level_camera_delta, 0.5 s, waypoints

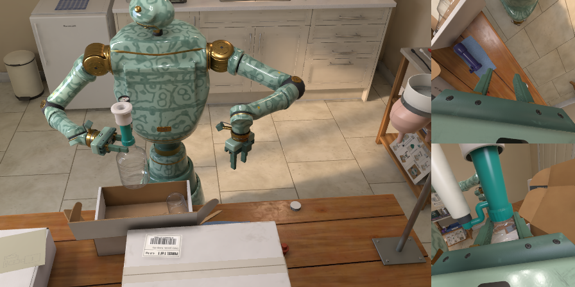R -304 959 1181, 96 -3 -29, -29 2 -96, 43. L 98 1040 1183, 0 100 -1, 71 1 71, 45. Base. Camera 1285, 1 63 78, 100 -1 0

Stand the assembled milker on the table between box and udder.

R500500500500500500487 L500500500 B525551504
